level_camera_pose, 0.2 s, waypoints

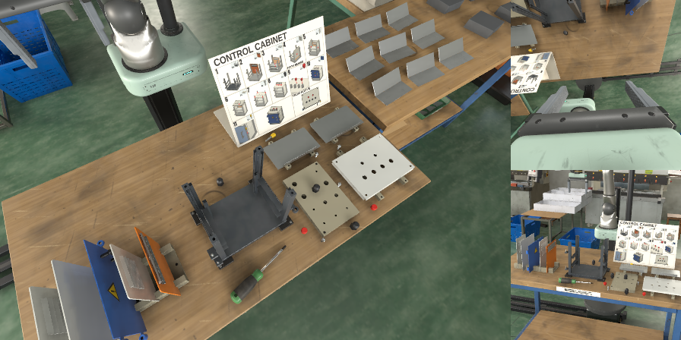R -316 285 389, 0 100 0, -85 0 -52, 110. Base. Camera 750, 2 88 47, 100 -2 0
R421571347500600500415500448110 B500500500

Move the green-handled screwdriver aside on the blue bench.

R425573346500600500415500448094
